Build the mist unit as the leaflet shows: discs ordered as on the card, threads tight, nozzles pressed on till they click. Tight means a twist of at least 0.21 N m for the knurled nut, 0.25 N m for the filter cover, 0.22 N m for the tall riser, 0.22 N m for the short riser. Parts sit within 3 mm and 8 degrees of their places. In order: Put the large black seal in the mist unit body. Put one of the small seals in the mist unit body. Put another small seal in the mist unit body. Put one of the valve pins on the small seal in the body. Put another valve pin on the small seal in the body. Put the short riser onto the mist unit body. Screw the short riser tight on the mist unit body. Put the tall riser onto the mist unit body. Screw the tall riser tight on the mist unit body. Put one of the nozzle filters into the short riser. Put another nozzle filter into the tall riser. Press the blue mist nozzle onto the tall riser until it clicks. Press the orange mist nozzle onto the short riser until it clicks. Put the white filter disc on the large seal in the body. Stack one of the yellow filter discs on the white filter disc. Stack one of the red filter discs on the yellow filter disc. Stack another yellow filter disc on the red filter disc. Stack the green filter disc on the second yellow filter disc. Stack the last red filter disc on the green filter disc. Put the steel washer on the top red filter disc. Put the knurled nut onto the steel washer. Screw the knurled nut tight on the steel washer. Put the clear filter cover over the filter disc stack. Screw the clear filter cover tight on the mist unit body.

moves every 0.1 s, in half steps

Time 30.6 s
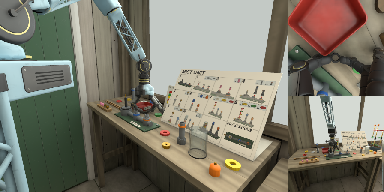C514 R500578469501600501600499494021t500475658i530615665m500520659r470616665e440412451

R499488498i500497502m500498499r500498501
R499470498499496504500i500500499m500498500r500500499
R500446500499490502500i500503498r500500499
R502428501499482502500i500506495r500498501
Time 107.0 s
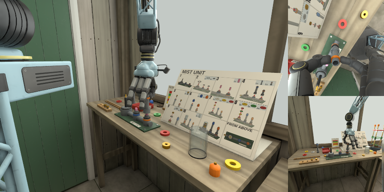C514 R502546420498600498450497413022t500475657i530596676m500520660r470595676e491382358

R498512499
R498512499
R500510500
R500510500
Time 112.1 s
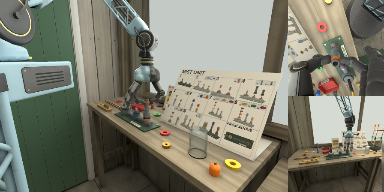C514 R502551420497600499402497482021t500475657i530596676m500520660r470595676e428398443

hold
hold
Rt500506498i500499500m500489495
Rt500501499i500499500m500498499
R502500501500498500500t500499500i500501500m500499500
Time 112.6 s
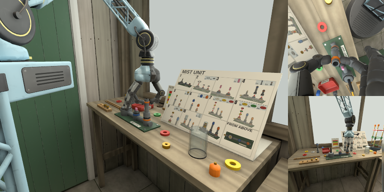C514 R502551420497600499402497482022t500475657i530595676m500521660r470595676e428398443

R500500500500490500500i500501500m500499500
R500500500500460500500t500499500m500499500
R501500498501428498500t500499500m500500499
R501500498502414499500t500496500m500503499e520470470
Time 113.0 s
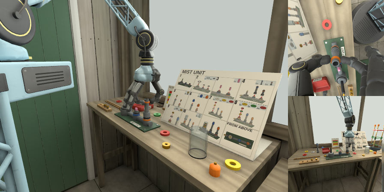C514 R502551420498600498411498454025t500473657i530596676m500522660r470595676e430395440

R499498502502412501500t500493501i500513493m500508499r500513493
R498498501500410500500t500493501i500520488r500517491
R499498502502410499500t500495500i500520487m500504500r500517490
R500498500504412499500t500500499i500514490m500501501r500515490
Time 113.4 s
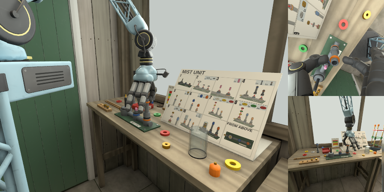C514 R502551420500600499459499409039t500467658i530613666m500529659r470610668e436388432

R502498501502410501500t500502500i500511492r500513490
R500500500500408500500i500507494r500510492
R500500500500406500500i500504496r500506495
R501500498501402502500t500501500i500502498
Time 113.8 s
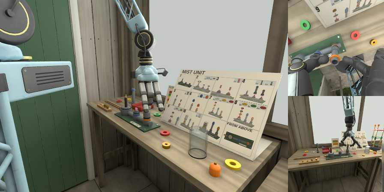C514 R502551420501600500528500404037t500468658i530621660m500529660r470623658e443382423

R502498501501400502500i500503497
R502500501499398502500i500503497r500501499
R499500502500396500500i500505496
R499500502502394501500i500503497
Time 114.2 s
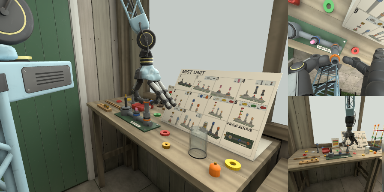C514 R502551421500600500588500452036t500469658i530620661m500529660r470624657e451379414

R500498500501392502500
R500498500499390502500i500505496
R499500502500390500500i500505496
R499500502501392502500e530494464
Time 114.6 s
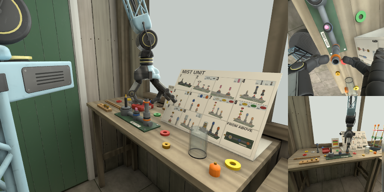C514 R502551421500600500594500533036t500469658i530622660m500529660r470625657e458376405

R500500500501392502500
R500500500502390501500
R500500500502390501500
R498500499499390502500
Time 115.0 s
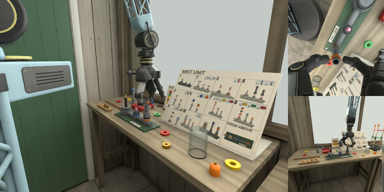C514 R502551421500600500538500593036t500469658i530625657m500529660r470625657e465376396

R498500501499392502500
R498500501502392501500
R500500500502390501500
R500500500500390500500
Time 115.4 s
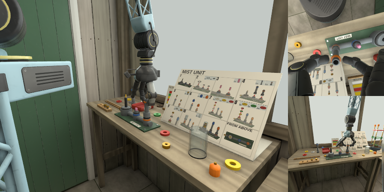C514 R502551421500600500456500590036t500469658i530625657m500529660r470625657e471376389

R498500499500392500500
R498498499502392501500
R501498498502392501500
R501500498500390500500e528508464
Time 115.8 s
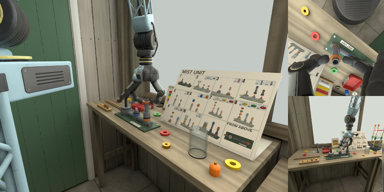C514 R502550421500600500404500528036t500469658i530625657m500529660r470625657e477377380

R498500499500390500500
R498500499502392501500
R501500498501392502500
R502500501502392501500
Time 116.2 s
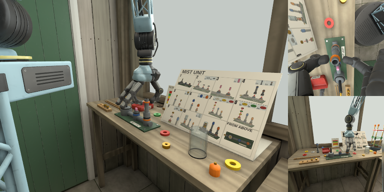C514 R502551420500600500415500447036t500469658i530625657m500529660r470625657e484379371

R502500501500400500500
R498500499500436500500
R500500500
hold
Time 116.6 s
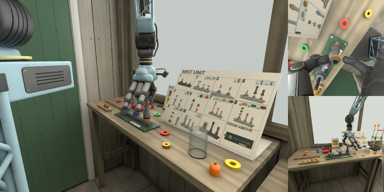C514 R502551420500600500451500413036t500469658i530625657m500529660r470625657e489382365

hold
Rt500501500m500498500
Rt500505500m500495500
R500500500500502500500m500495500
